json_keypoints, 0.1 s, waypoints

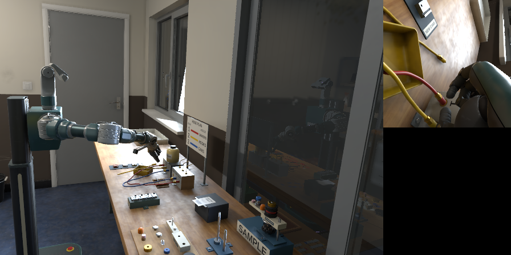R 651 -92 80, 52 -1 -86, 0 100 -1, 6, tips 17 32 106, 18 63 108, 6 43 74, -10 40 66, -21 39 59. Base. Camera 170 -1677 653, 40 90 -20, 92 -39 5
{"arm": {"points": [589.5, -91.4, 182.7, 651.5, -105.2, 80.1, 651.4, -79.2, 79.8], "thumb": [17.3, 32.0, 106.3], "index": [18.1, 62.7, 107.8], "middle": [6.4, 43.4, 74.4], "ring": [-10.0, 40.0, 65.7], "little": [-21.1, 38.8, 59.3]}, "base": [0.0, 0.0, 0.000]}

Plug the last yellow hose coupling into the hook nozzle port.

{"arm": {"points": [569.8, -53.1, 191.1, 641.1, -76.0, 96.4, 641.2, -49.9, 93.8], "thumb": [17.3, 31.2, 106.1], "index": [17.6, 62.8, 107.9], "middle": [6.3, 43.4, 73.8], "ring": [-10.0, 40.1, 65.5], "little": [-20.7, 38.8, 59.3]}, "base": [-0.1, 0.0, 0.000]}
